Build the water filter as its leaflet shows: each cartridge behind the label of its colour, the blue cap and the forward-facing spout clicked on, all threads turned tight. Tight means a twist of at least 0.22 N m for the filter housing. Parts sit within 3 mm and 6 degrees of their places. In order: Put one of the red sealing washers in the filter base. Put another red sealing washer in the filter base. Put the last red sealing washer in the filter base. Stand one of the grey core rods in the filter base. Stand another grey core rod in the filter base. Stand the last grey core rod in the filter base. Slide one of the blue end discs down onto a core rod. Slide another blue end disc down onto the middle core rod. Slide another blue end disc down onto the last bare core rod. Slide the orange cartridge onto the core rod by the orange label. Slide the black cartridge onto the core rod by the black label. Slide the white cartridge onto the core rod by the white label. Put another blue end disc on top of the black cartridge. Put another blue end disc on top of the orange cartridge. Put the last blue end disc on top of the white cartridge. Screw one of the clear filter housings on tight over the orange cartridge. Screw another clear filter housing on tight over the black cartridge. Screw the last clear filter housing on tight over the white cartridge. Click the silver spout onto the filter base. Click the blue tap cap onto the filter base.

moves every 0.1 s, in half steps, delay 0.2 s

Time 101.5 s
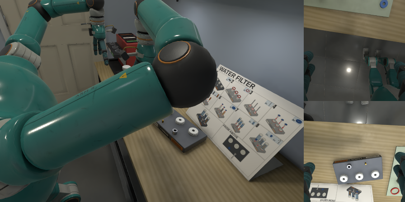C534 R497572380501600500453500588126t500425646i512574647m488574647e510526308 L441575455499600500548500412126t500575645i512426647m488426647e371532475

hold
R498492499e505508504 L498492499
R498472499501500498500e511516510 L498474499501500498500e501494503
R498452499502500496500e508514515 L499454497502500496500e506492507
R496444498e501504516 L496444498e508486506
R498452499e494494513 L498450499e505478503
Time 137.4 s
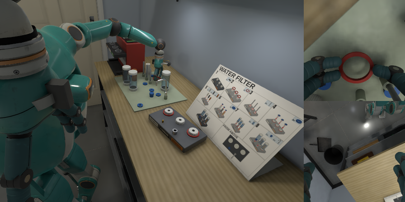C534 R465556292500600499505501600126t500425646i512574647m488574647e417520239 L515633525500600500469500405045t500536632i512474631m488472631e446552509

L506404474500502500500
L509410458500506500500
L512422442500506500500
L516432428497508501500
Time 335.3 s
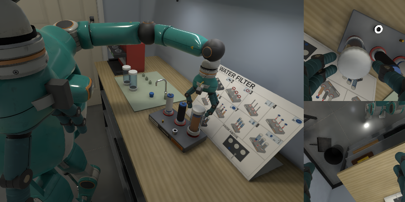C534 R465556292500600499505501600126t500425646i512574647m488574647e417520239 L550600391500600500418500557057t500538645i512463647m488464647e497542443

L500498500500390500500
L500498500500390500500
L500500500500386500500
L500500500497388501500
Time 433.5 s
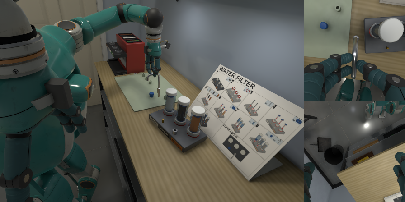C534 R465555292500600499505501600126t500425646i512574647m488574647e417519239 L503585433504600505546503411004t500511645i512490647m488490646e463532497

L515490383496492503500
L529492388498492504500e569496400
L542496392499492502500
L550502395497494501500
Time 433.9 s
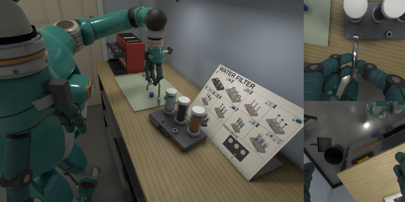C534 R465555292500600499505501600126t500425646i512574647m488574647e417519239 L505582408502600504551502414004t500511645i512490647m488490646e481533480

L553518408497494501500
L551532425497494501500
L536542451
L520542476
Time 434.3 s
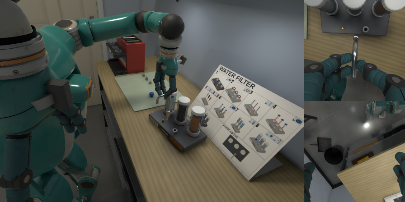C534 R465556292500600499505501600126t500425646i512574647m488574647e417519239 L515585387500600504556503417004t500511645i512490647m488490646e492534458

L508526493
L503510499
hold
hold
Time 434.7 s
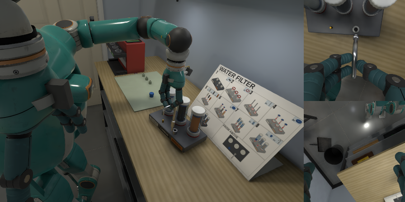C534 R465555292500600499505501600126t500425646i512574647m488574647e417519239 L519591382500600503556502417004t500511645i512490647m488490646e495538451

hold
L504500502503500499500
L506500505505500498500
L508500506
L508502506
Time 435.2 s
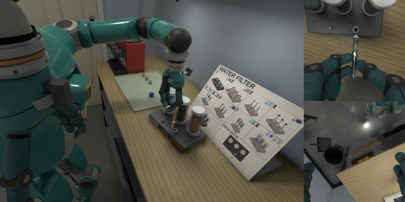C534 R465556292500600499505501600126t500425646i512574647m488574647e417519239 L519592382500600503556503417004t500511645i512490647m488490646e495538451

L510502507
L510502507
L508504506
L506506505
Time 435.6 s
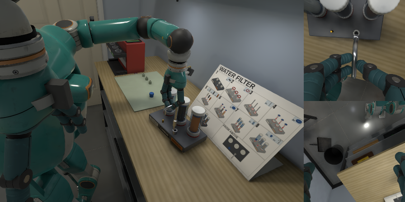C534 R465556292500600499505501600126t500425646i512574647m488574647e417519239 L521592384501600505556504417004t500511645i512490647m488490646e495538451

L505508504
L502510501
L500510500
L500510500
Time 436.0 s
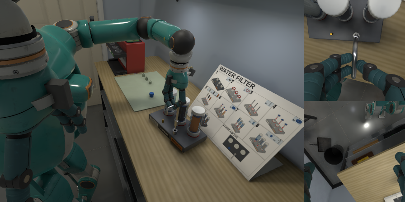C534 R465556292500600499505501600126t500425646i512574647m488574647e417519239 L523593385501600505556504417004t500511645i512490647m488490646e495539451

L500510500
L500510500
L500510500
L500510500
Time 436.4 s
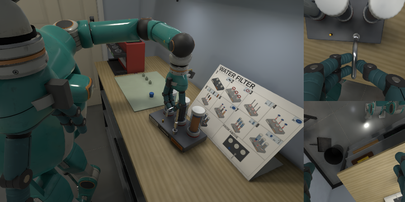C534 R465556292500600499505501600126t500425646i512574647m488574647e417519239 L523595385501600505556504417004t500511645i512490647m488490646e495540451

L500510500t500488495i500510496m500510496
L500510500
L500512500
L500512500
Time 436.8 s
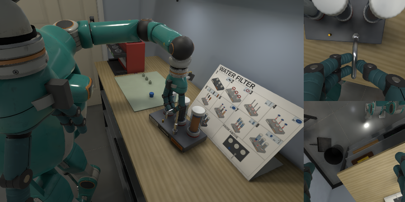C534 R465556292500600499505501600126t500425646i512574647m488574647e417519239 L523598385501600505556504417004t500511645i512490647m488490646e495541451

L500500500
hold
hold
hold
